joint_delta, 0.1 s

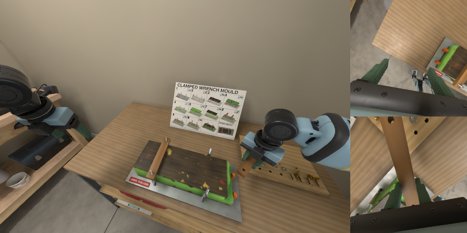R joints 92 64 -79 123 82 -91 107, 394 -296 143, 0 0 -100, -76 -65 0, 31. L joints 98 72 -63 121 87 -98 47, 426 359 269, 21 1 -98, 1 -100 -1, 90. Torso joints 472. Base. Head 0 40. Camera 154 0 581, 77 0 -64, 0 -100 0

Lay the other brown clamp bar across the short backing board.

R514439510572515463505469 L500500500500500501499500 B500500500
